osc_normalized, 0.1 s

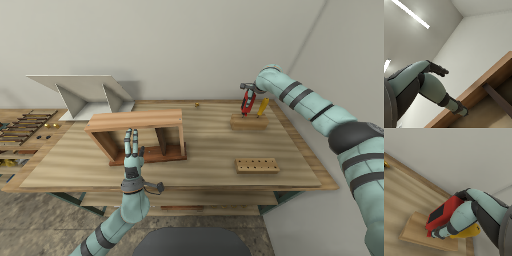R 680 -281 194, 5 6 -100, 96 -28 3, 66, tips 12 0 105, 18 78 105, 4 79 105. L 385 175 242, 99 9 8, 8 1 -100, 81, tips 13 10 103, 18 -86 105, 3 -89 106. Base. Head 0 42. Camera 114 -1 586, 69 0 -72, 0 -100 0

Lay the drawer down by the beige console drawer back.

[0.001, 0.004, 0.083, 0.000, 0.000, 0.000, -0.63, 0.000, 0.000, 0.000, 0.000, 0.000, 0.000, 0.000, 0.000, 0.000, 0.039, -0.001, -0.002, 0.000, 0.000, 0.000, -1.00, 0.001, -0.027, 0.005, -0.002, 0.015, 0.009, 0.001, 0.008, -0.006, 0.000, 0.000, 0.000, 0.000, 0.000]
